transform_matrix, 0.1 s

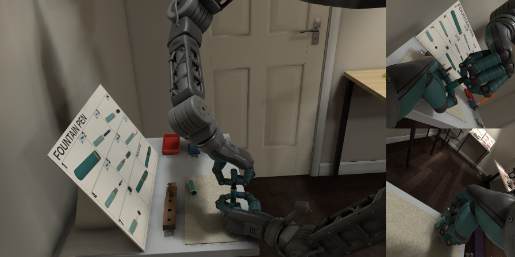R 216 4 78, 4 2 -100, -100 3 -4, 0, tips 17 35 106, 21 56 108, 6 43 69, -10 40 61. L 221 -10 45, 16 -99 0, -99 -16 1, 3, tips 18 -33 107, 19 -58 108, 6 -45 63, -10 -43 56. Base. Camera 309 643 559, 0 -90 -44, -100 3 -6
right matrix: -0.028 -0.999 0.040 0.216 -0.999 0.029 0.017 0.004 -0.018 -0.039 -0.999 0.078; gripper: 0.000; thumb: 0.017 0.035 0.106; index: 0.021 0.056 0.108; middle: 0.006 0.043 0.069; ring: -0.010 0.040 0.061
left matrix: 0.008 -0.987 0.163 0.221 0.003 -0.163 -0.987 -0.010 1.000 0.009 0.002 0.045; gripper: 0.003; thumb: 0.018 -0.033 0.107; index: 0.019 -0.058 0.108; middle: 0.006 -0.045 0.063; ring: -0.010 -0.043 0.056
base: 0.000 0.000 0.000

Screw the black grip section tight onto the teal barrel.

right matrix: -0.496 -0.868 0.035 0.219 -0.868 0.497 0.019 0.002 -0.033 -0.021 -0.999 0.077; thumb: 0.019 0.048 0.099; index: 0.021 0.043 0.100; middle: 0.007 0.043 0.067; ring: -0.010 0.040 0.059
left matrix: 0.008 -0.986 0.164 0.222 0.005 -0.164 -0.986 -0.011 1.000 0.009 0.003 0.045; gripper: 0.000; thumb: 0.018 -0.039 0.104; index: 0.019 -0.053 0.106
